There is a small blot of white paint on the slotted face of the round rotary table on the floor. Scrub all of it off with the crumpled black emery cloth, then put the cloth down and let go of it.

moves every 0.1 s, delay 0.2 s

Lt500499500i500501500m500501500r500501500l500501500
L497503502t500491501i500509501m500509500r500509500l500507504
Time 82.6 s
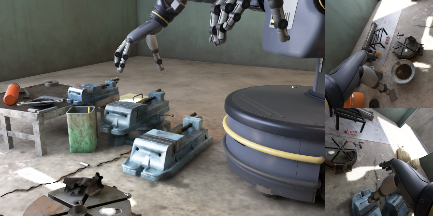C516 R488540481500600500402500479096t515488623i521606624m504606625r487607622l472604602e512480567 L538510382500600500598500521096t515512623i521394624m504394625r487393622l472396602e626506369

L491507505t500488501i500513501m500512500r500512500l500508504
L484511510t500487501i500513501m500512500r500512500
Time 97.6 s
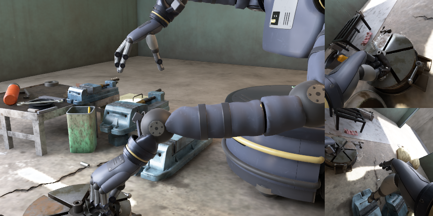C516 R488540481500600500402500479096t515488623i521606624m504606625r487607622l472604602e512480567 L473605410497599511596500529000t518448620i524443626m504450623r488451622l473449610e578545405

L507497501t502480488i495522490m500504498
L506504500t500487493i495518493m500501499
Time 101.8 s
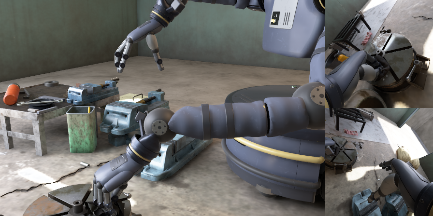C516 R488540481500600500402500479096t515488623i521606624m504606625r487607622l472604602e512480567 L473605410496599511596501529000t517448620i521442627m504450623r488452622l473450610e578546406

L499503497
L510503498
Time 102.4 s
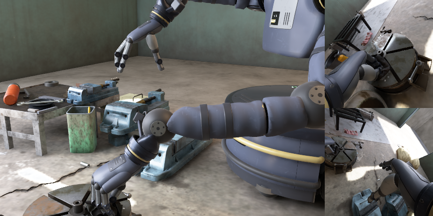C516 R488540481500600500402500479096t515488623i521606624m504606625r487607622l472604602e512480567 L475605410496599511596501529000t517448620i521441627m504450623r488452622l473450610e580546405

L487503500
L488503502
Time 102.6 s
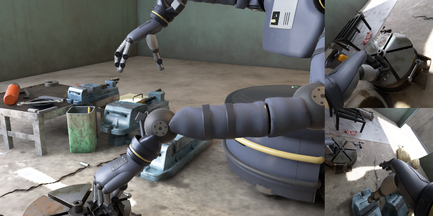C516 R488540481500600500402500479096t515488623i521606624m504606625r487607622l472604602e512480567 L473605409496599511596501529000t517448620i521442627m504450623r488452622l473450610e578546405

L498503504
L508503505
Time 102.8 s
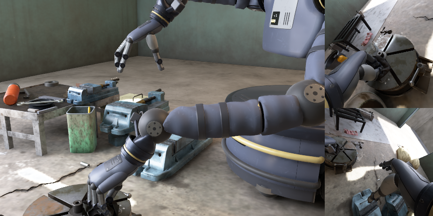C516 R488540481500600500402500479096t515488623i521606624m504606625r487607622l472604602e512480567 L471605410496599511596501529000t517448620i521442627m504450623r488452622l473450610e575545407

L514503506
L513503504
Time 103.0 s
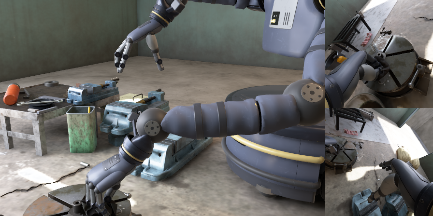C516 R488540481500600500402500479096t515488623i521606624m504606625r487607622l472604602e512480567 L472605411496599511596501529000t517448620i521441627m504450623r488452622l473450610e577546407

L504503501
L493503498
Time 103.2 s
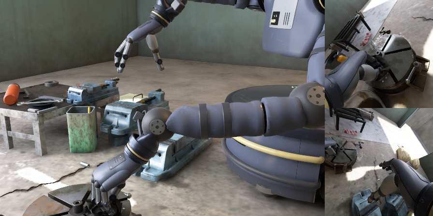C516 R488540481500600500402500479096t515488623i521606624m504606625r487607622l472604602e512480567 L475605412496599510596501529000t517448620i521441627m504450623r488452622l473450610e579547406

L488503495
L489503494
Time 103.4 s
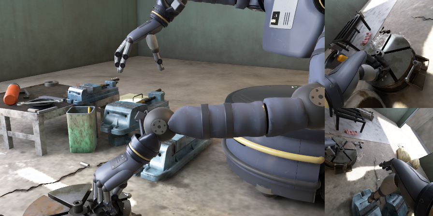C516 R488540481500600500402500479096t515488623i521606624m504606625r487607622l472604602e512480567 L473605411496599511596501529000t517448620i521442627m504450623r488452622l473450610e578546406

L499503495
L510503498
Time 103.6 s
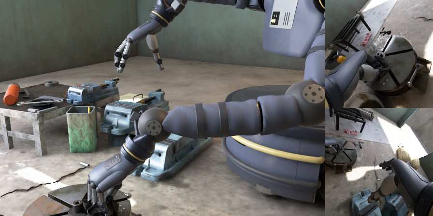C516 R488540481500600500402500479096t515488623i521606624m504606625r487607622l472604602e512480567 L470605410496599511596501529000t517448620i521442627m504450623r488452622l473450610e575545407

L516503499
L514503500t503477486
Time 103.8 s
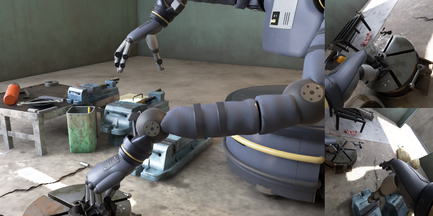C516 R488540481500600500402500479096t515488623i521606624m504606625r487607622l472604602e512480567 L472605409496599511596501529000t517448620i521441627m504450623r488452622l473450610e577545406

L504503500
L493503499
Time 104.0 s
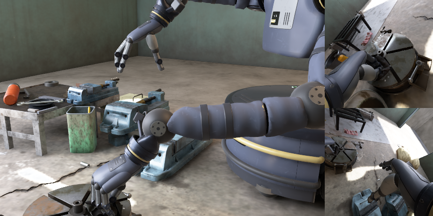C516 R488540481500600500402500479096t515488623i521606624m504606625r487607622l472604602e512480567 L475605409496599511596501529000t517447620i521441627m504450623r488452622l473450610e580546405

L487503500
L488503502
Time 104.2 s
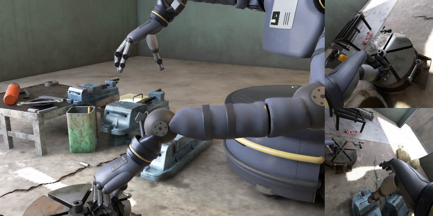C516 R488540481500600500402500479096t515488623i521606624m504606625r487607622l472604602e512480567 L474605409496599511596501529000t517448620i521442627m504450623r488452622l473450610e578546406

L498503504e496498500
L508503506
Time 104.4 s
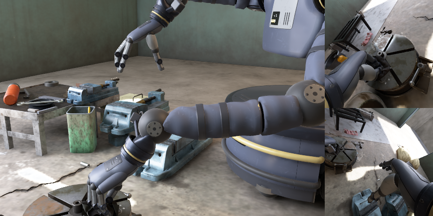C516 R488540481500600500402500479096t515488623i521606624m504606625r487607622l472604602e512480567 L471605409496599511596501529000t517447620i521441627m504450623r488452622l473450610e575545407

L514503506
L514503505
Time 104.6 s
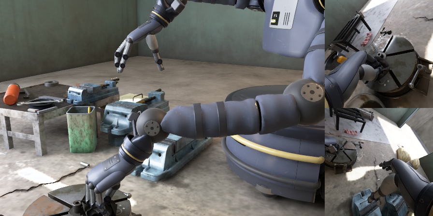C516 R488540481500600500402500479096t515488623i521606624m504606625r487607622l472604602e512480567 L472605411496599511596501529000t517447620i521441627m504450623r488452622l473450610e576545406

L504503501
L494502498
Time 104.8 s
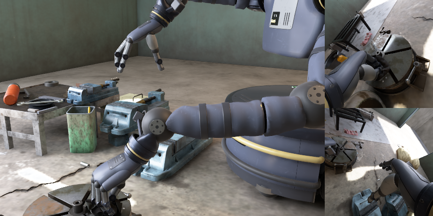C516 R488540481500600500402500479096t515488623i521606624m504606625r487607622l472604602e512480567 L475605412496599510596501529000t517447620i521441627m504450623r488452622l473450610e579546405

L493496498
L498487499
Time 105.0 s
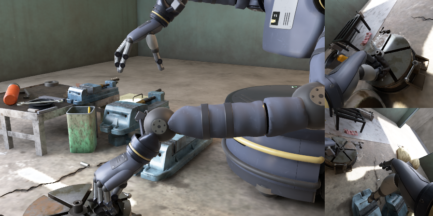C516 R488540481500600500402500479096t515488623i521606624m504606625r487607622l472604602e512480567 L473605411496599511596501529000t517448620i521442627m504450623r488452622l473450610e578546406

L499476500
L497470502500501500500t502480488i498525489
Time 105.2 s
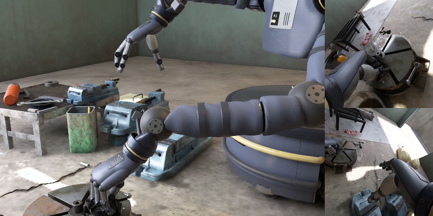C516 R488540481500600500402500479096t515488623i521606624m504606625r487607622l472604602e512480567 L473603411497599511596500529000t517447620i521442627m504450623r488452622l473450610e578545405

L489473510498504499500t501487493i499520492m500503499
L481479519496507499500t500495498i498515495m500501500
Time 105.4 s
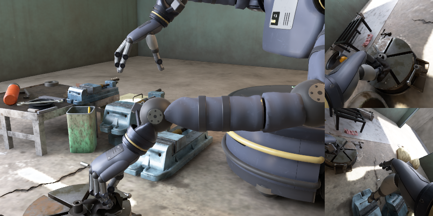C516 R488540481500600500402500479096t515488623i521606624m504606625r487607622l472604602e512480567 L472596411496599510596500529000t517447620i522442627m504450623r488452622l473450610e577544403

L475487526494509499500i497514495
L474495527494509498500r500501500l500501500
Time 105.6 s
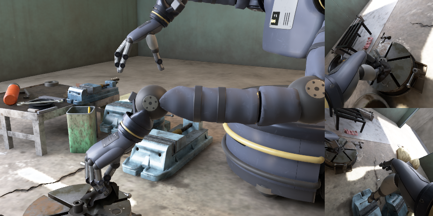C516 R488540481500600500402500479096t515488623i521606624m504606625r487607622l472604602e512480567 L468592415498600508597500524000t517448620i523443627m504450623r488452622l473450610e573542405

L478499522495507499500
L486499514497505500500t500492496i498516494
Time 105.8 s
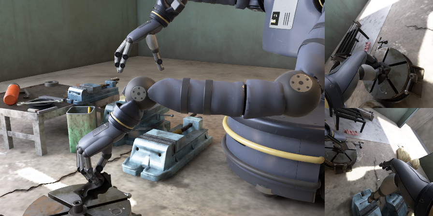C516 R488540481500600500402500479096t515488623i521606624m504606625r487607622l472604602e512480567 L463591421500600503599500517000t517449621i522443627m504450624r488452622l473450610e566539410

L493500507t500493497
L498500502499501500500i498515494
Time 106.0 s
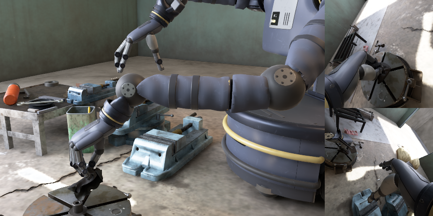C516 R488540481500600500402500479096t515488623i521606624m504606625r487607622l472604602e512480567 L459590425500600501599500513000t517449621i522443627m504450624r488453622l473450610e563538413

L500500500
hold
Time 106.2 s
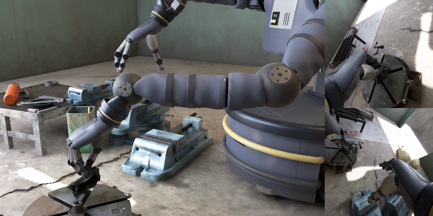C516 R488540481500600500402500479096t515488623i521606624m504606625r487607622l472604602e512480567 L459591425500600500599500512000t517449621i522443627m504450624r488453622l473450610e562538414

hold
hold
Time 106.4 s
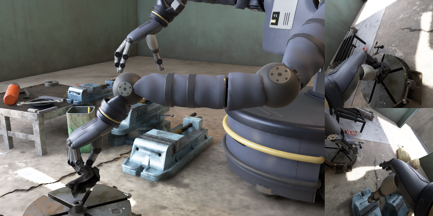C516 R488540481500600500402500479096t515488623i521606624m504606625r487607622l472604602e512480567 L459590425500600500599500512000t517449621i522443627m504450624r488453622l473450610e562538414

hold
hold
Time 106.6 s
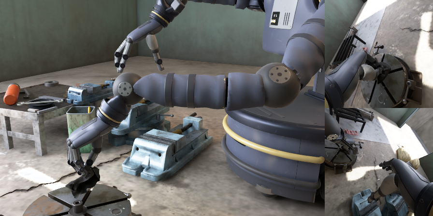C516 R488540481500600500402500479096t515488623i521606624m504606625r487607622l472604602e512480567 L459590425500600500599500512000t517449621i522443627m504450624r488453622l473450610e562538414

hold
hold
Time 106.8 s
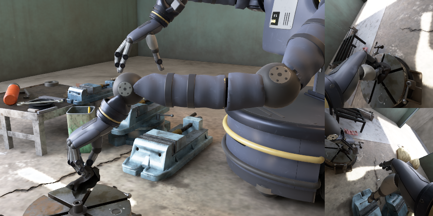C516 R488540481500600500402500479096t515488623i521606624m504606625r487607622l472604602e512480567 L459591425500600500599500512000t517449621i522443627m504450624r488453622l473450610e562538414

L508500496501498500500
L518502491503496501500
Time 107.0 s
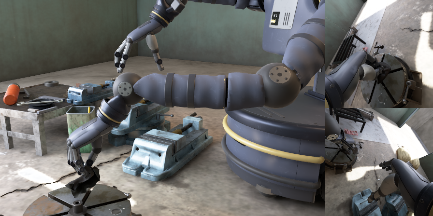C516 R488540481500600500402500479096t515488623i521606624m504606625r487607622l472604602e512480567 L459591425500600500599500512000t517449621i522443627m504450624r488453622l473450610e562538414

L529503485504494501500
L538505482505492501500t500492496i498516494
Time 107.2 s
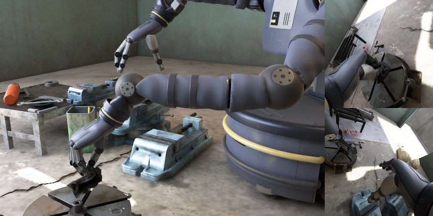C516 R488540481500600500402500479096t515488623i521606624m504606625r487607622l472604602e512480567 L462591423499600502599500515000t517449621i522443627m504450624r488453622l473450610e566540411

L540509480506491501500e541511475
L536513482506492501500t501488494i497518493m500502499e537508479
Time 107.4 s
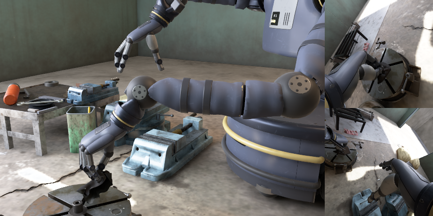C516 R488540481500600500402500479096t515488623i521606624m504606625r487607622l472604602e512480567 L471592419498600505598501521000t517448621i522443627m504450624r488453622l473450610e574543406

L522517489504495500500t501485492i497520492m500503498
L509520496t501486493i498519492
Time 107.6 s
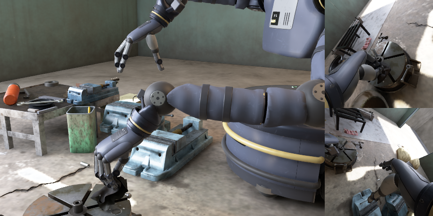C516 R488540481500600500402500479096t515488623i521606624m504606625r487607622l472604602e512480567 L479595415497599509596501527000t517448620i522443627m504450624r488453622l473450610e583545401

L502519499t501490495i499518493m501501499
L500517500500500500500t500494498i498515495m501500500
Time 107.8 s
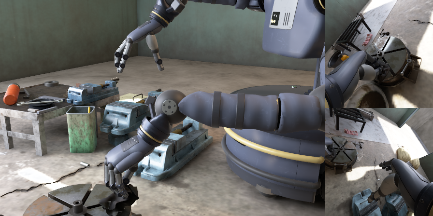C516 R488540481500600500402500479096t515488623i521606624m504606625r487607622l472604602e512480567 L481599414497599511596500529000t516448620i522443627m504450623r488453622l473450610e585546401

L500512500
L500508500t500494497
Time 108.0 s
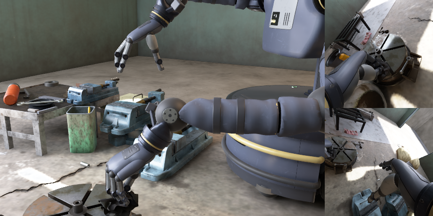C516 R488540481500600500402500479096t515488623i521606624m504606625r487607622l472604602e512480567 L481603414497599511596500529000t517448620i521442627m504450624r488453622l473450610e585547402

L500506500t500493497m500501499
L500505500i499517494
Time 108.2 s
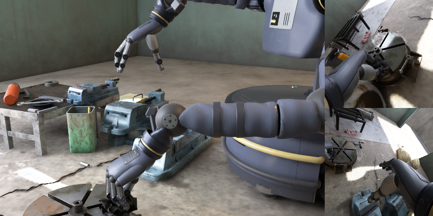C516 R488540481500600500402500479096t515488623i521606624m504606625r487607622l472604602e512480567 L481605414497599511596500529000t517448621i521442627m504450624r488453622l473450610e585548402

L500504498
L500503497t501489495i499518493m500502499
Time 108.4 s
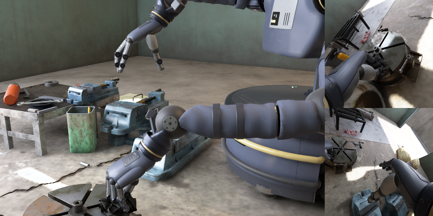C516 R488540481500600500402500479096t515488623i521606624m504606625r487607622l472604602e512480567 L481605414497599511596500529000t517448621i521442627m504450624r488453622l473450610e585548403

L499503499t501486493i498520492m500503498
L499503502t502483491i497521491m501504498
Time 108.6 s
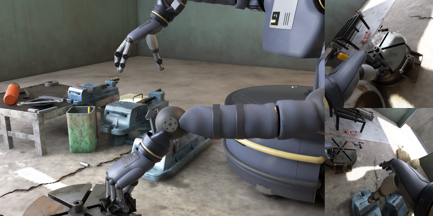C516 R488540481500600500402500479096t515488623i521606624m504606625r487607622l472604602e512480567 L481605414496599511596500529000t517448621i523443627m504450624r488453622l473450610e585548403

L499502505t502480488i496522490m501505497
L500502505t503477486i495524489m501506497
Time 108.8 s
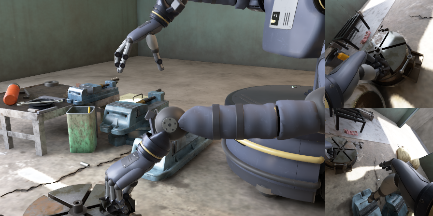C516 R488540481500600500402500479096t515488623i521606624m504606625r487607622l472604602e512480567 L480606414496599511596500529000t517448621i524444627m504450624r488453622l473450610e585548403

L502502502t503475484i496525488
L503503499
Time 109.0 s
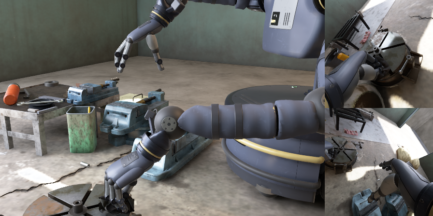C516 R488540481500600500402500479096t515488623i521606624m504606625r487607622l472604602e512480567 L480605415496599511596500529000t517448621i523444627m504450624r488453622l473450610e584548403

L503503496
L502503494
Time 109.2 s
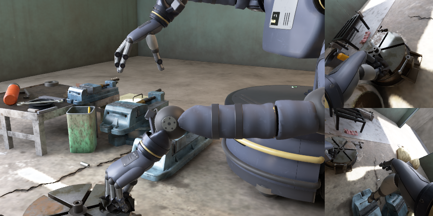C516 R488540481500600500402500479096t515488623i521606624m504606625r487607622l472604602e512480567 L480605415496599511596500529000t517448621i522444627m505450624r488453622l473450610e585548403

L500503497
L498501501
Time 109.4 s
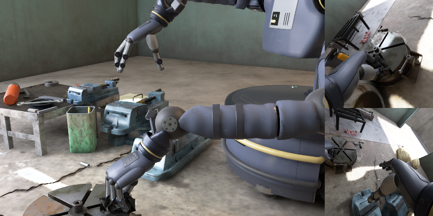C516 R488540481500600500402500479096t515488623i521606624m504606625r487607622l472604602e512480567 L481605414496599511596500529000t517448621i522444627m505450624r488453622l473450610e585548403

L497495502
L494489500
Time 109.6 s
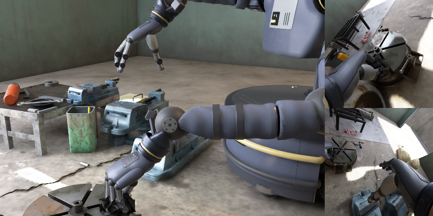C516 R488540481500600500402500479096t515488623i521606624m504606625r487607622l472604602e512480567 L480605414497599511596500529000t517448621i522444627m505450624r488453622l473450610e585548403

L486490498
L481497497t502482490i498522491m500505498
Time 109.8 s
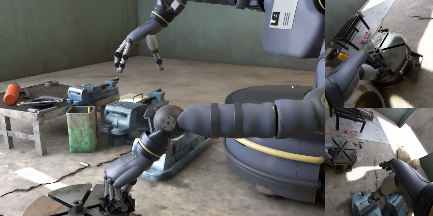C516 R488540481500600500402500479096t515488623i521606624m504606625r487607622l472604602e512480567 L479603414497599511596500529000t517448621i522443627m505450624r488453622l473450610e583547403

L486504498t501489495i498518493m500503499
L493508499t501491496i499517494m500502499
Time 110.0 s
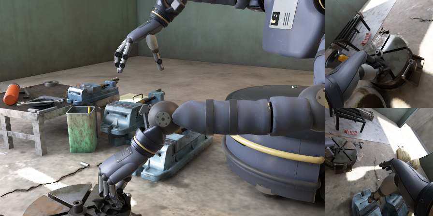C516 R488540481500600500402500479096t515488623i521606624m504606625r487607622l472604602e512480567 L475603413497599511596500529000t516448621i521443627m504450624r488453622l473450610e579546405

L498509500t501492496
L499506500i499517494
